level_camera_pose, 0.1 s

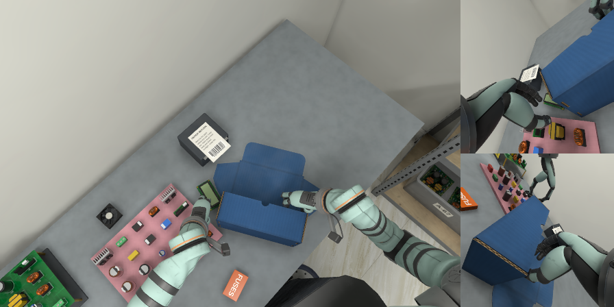R 174 960 187, 0 100 0, -92 0 39, 30, tips 13 18 105, 18 61 106, 3 61 105. L -71 956 164, 1 100 1, -5 1 -100, 30, tips 13 -18 105, 18 -60 105, 4 -60 105. Base. Camera 1096, 0 94 33, 100 0 0
R543740297500600500408500539030t500500500i500500500m500500500 L482739291501600501495501400030t500500500i500500500m500500500 B500500500

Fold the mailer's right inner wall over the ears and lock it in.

R543740297500600501408500539030t500499500 B502508496
